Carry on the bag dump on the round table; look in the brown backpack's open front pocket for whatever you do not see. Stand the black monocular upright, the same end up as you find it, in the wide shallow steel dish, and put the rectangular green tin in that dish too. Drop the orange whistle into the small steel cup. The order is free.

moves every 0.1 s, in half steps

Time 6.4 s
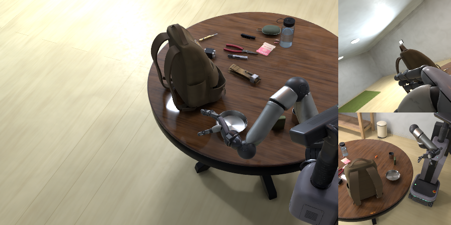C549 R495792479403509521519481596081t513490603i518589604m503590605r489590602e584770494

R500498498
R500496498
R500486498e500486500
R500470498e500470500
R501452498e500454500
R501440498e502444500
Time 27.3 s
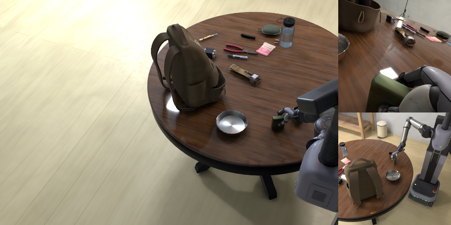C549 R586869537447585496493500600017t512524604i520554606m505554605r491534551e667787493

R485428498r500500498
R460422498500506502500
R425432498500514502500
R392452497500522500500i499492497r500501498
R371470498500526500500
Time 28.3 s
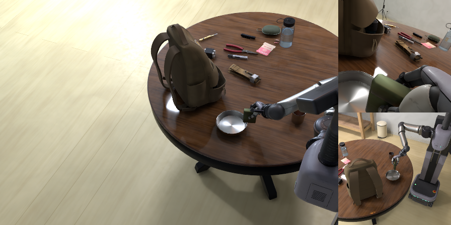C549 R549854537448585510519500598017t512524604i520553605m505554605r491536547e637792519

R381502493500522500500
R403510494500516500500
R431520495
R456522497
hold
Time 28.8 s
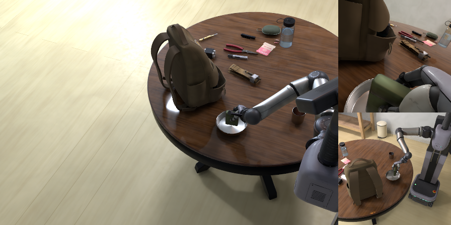C549 R531856537450585515530500595017t512524604i520553605m505554605r491536547e614795525

hold
hold
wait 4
R502498500
Rt503515495
hold
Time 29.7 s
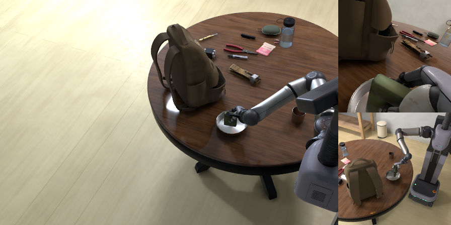C549 R529857537450585516530500595017t512524604i520553605m505554605r491536547e612795526

R501498498
hold
hold
R501514498
R501528498501500498500
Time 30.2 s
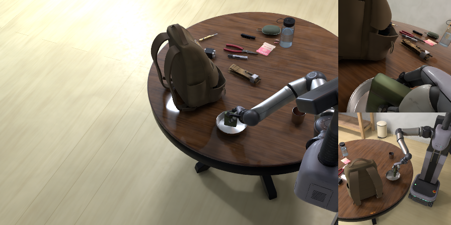C549 R530858537450585516530500595017t513524604i520553605m505554605r491536547e612795526

R501540498
R500542498
R500536498
R500528498
R501516498
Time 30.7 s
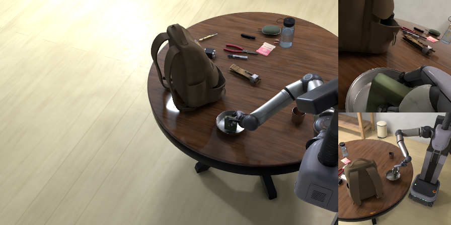C549 R530866537451585516530499595017t513524604i520553605m505554605r491536547e610798525

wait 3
R500500498t500511497i499494498m500495498
Rt500504499i500498499m500498499
Rt500499500i500501500m500501500
Rt500498500i500502500m500502500
Rt500497500i500503500m500503500
Rt500496500i500504500m500504500
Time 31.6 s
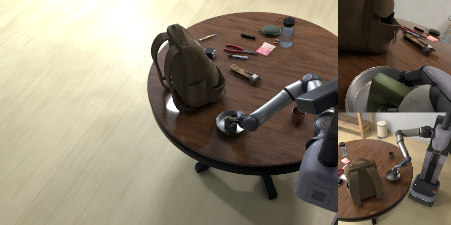C549 R530867537450585516530499595023t513521604i520556605m505556605r491536547e609798525

Rt500489500i500512500m500512500r500499504
Rt500491500r500498505
Rr500498506
Rr500499505
hold
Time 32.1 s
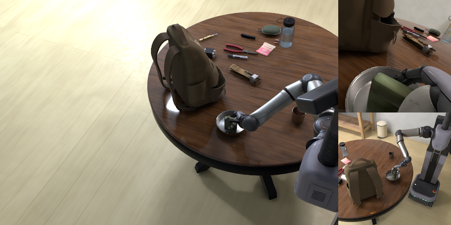C549 R530867537450585516530499595043t513512604i520568605m505567605r491534553e609798525

Rr500500502
R501496498
R507482496
R515466494
R524444490
R532428490
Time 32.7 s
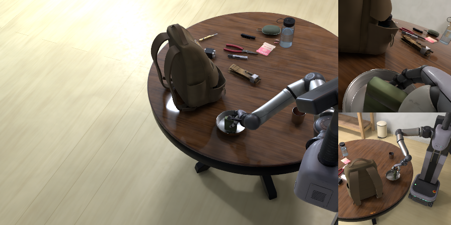C549 R531864536450585516530499595044t513511604i520568605m505568605r491534555e612796525

R537418491
R537416501
R529426532504500507500
R519440565506502517500
R509458599508502525500
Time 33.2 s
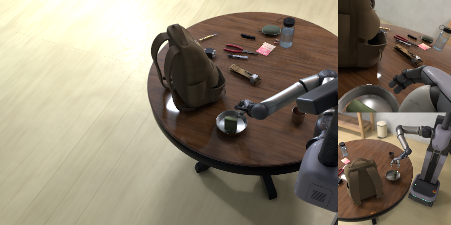C549 R538847539448583517530499595044t513511604i520568605m505568605r491534555e625792524

R503470617510502531500
R500476628510500532500
R497478633511500534500
R497478633511500534500
R497478633511502534500
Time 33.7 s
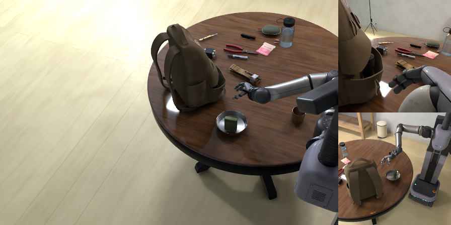C549 R537842565431569523531500595044t513511604i520568605m505568605r491534555e631792522

R494482631510502532500
R490486629510502531500
R484496616508500525500
R477506597507500519500
R470516570e441516513
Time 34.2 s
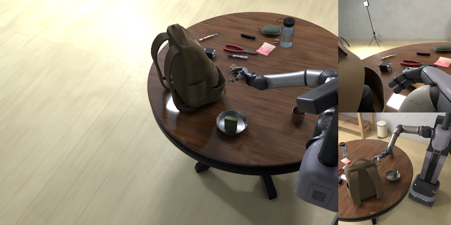C549 R535839590419552527531500595044t513511604i520568605m505568605r491534555e625792524

R470522545e449518509
R477518524
hold
hold
hold
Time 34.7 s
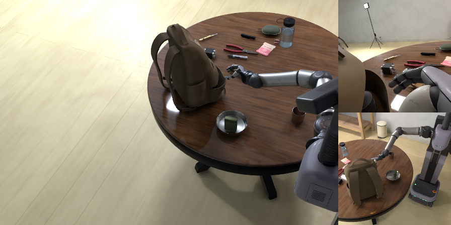C549 R531842596418550527532500595044t513511604i520568605m505568605r491534555e618795525

hold
R490504501t500496500i500504500m500504500
R480510503t500489500i500510500m500511500
R467518508m500510500
R457522511
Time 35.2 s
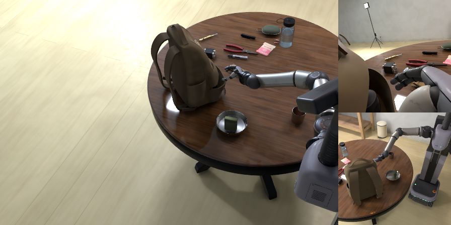C549 R527844597418550527532500595062t513502604i520577605m505577605r491534555e615795525

R454526514t500497500
R450526515
R450528515
R450528513
R453526512
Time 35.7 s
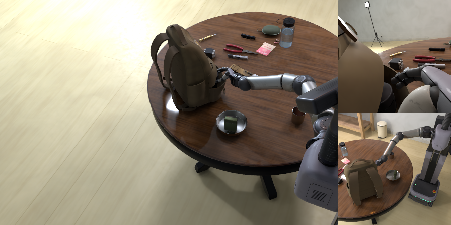C549 R518850601418550527531500595065t512500604i520578605m505578605r491534555e602799525

R457522511
R470514505
R484508502
hold
Rr500500501
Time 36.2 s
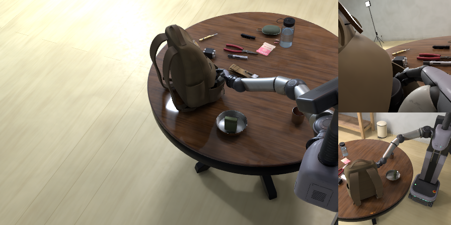C549 R513853602418550527531500595065t512500604i520578605m505578605r491534555e594802524

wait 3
Rt501501501
hold
hold
Rt501501500i500497500m500497500
Rt500509500i500489500m500489500
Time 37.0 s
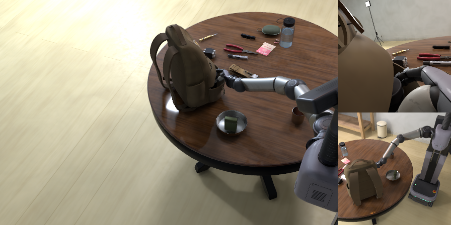C549 R513853602418550527531500595064t512501605i520577605m505578605r491534556e594802523

Ri500488500m500488500
Rt500509499i500488500m500488500
Rt501509499i500490500m500489500
Rt501509500i500495500m500495500
Rt502503500i499498500m500498499r500500499
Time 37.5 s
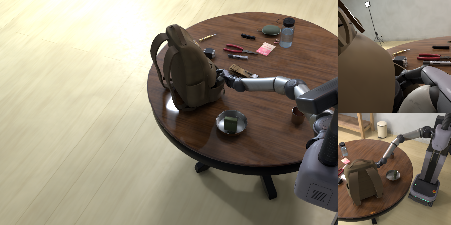C549 R513853602418550527531500595041t511510604i521563606m506564606r491534556e594802523

Rt502513499i499494499m500493498r500500498
Rt503522496i499489498m499489497r500500497
Rt503525495i499487497m499487496
Rt503525495r500500498
Ri498487497m500487496r500500498
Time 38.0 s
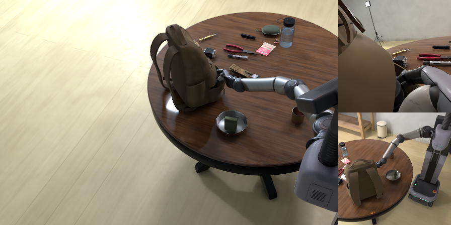C549 R513853602418550527531500595039t511511605i520562605m505564605r491534553e594803523

R500498498500502502500r500500498
R513496501497502511500r500500498
R528494505494500524500
R544490509491500537500r500500498
R551486512490500542500
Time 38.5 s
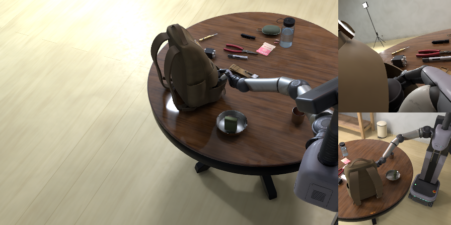C549 R517852603412540526531508595039t511511605i520562605m506564605r491534550e598804524

R548470510490500535500
R544452509494500524500t503525494m499487496r500501498
R537428507
R533408506
R530396505
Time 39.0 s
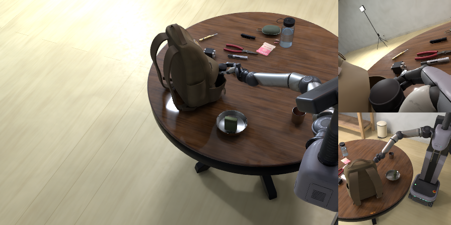C549 R524841606407528525530515594039t510511604i520562605m505564605r491535548e609801525

R532388504r500501499
R533386500
R535386493
R531406461501500498500
R525434421502498491500
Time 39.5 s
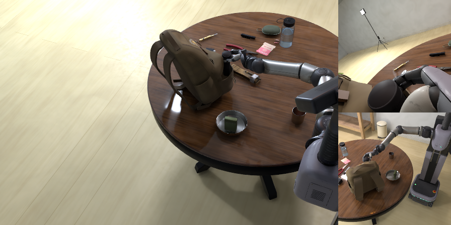C549 R530822605408529525531515594039t506511604i520561605m505564605r491536547e620791525

R514468387505498486500
R508494368504498483500
R502514361505498480500
R499520360505498480500
R501524357505498480500
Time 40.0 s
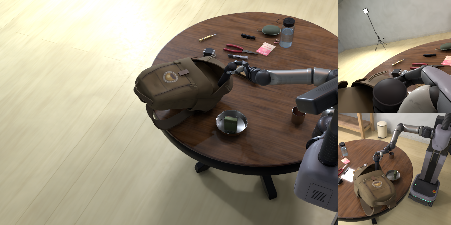C549 R532820581411538526531508595039t513511604i520561605m505563605r491536547e632791521

R503526359505498480500
R505538367505498480500t499526494i499488497m500487496
R506552377505498480500
R503568400504500484500
R501578423
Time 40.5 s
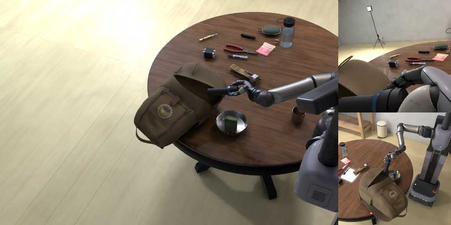C549 R532830554417549526530500595037t513511604i520559605m505563606r491536547e634792520

R500574452t499526494i499490498
R501566473
R503546489
hold
hold
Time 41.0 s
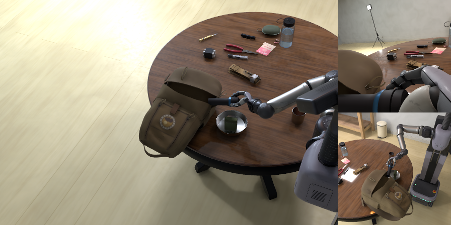C549 R533840549417549527530500595037t511512604i520558605m505564606r491536547e630793522

hold
hold
R500498498t502525495i498491498m500485495
hold
hold
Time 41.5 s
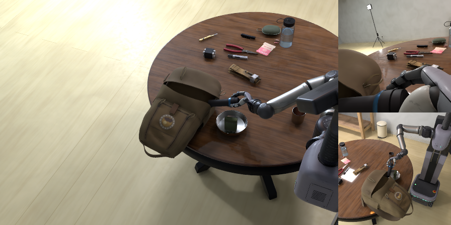C549 R533841549417550526530500595037t510512604i520558605m506563606r491536547e630793522

hold
Rt504526495i499492498
hold
hold
hold
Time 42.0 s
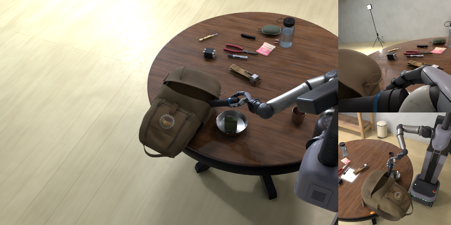C549 R533841549417550526530500595037t510511604i520558605m506563606r491536547e630793522

R507496496
R516492496
R525488494t505526494
R531484494
R535484491500500500500
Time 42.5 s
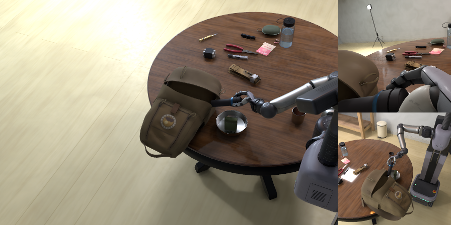C549 R536839548417550526530500595037t512512604i520558605m506563606r491536547e634793521

R537482491
R539482490
R539482490m498485494
R539482490
R537484491
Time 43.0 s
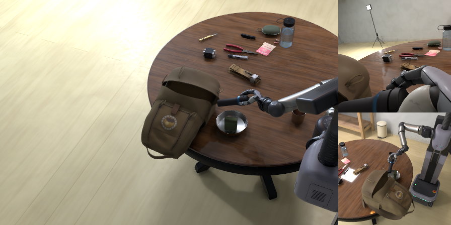C549 R544836547417550526530500595037t513512604i520559605m504563606r491536547e643793516

R533484492
R525486492
R515490494
Rt500525494
hold
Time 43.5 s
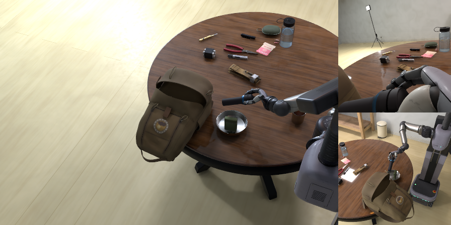C549 R548834546417550526530500595036t513512604i520559605m504563606r491536546e648793513

hold
hold
hold
hold
R495496503499498488500
